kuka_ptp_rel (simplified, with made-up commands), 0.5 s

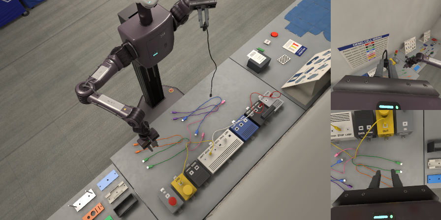R joints 125 70 -128 98 -70 4 -64, 516 -412 212, 25 0 -97, 0 -100 0, 30. L joints 155 42 -87 98 -66 25 -45, 444 35 740, 69 -58 -44, -64 -77 0, 12. Torso joints 760. Base. Camera 946 -539 1438, -40 24 -88, 67 74 -10

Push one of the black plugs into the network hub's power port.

L: PTP_REL {A1 -0.04, A2 0.22, A3 0.45, A4 -0.53, A5 0.75, A6 -0.42, A7 -0.44}
L: GRIP(0.0)
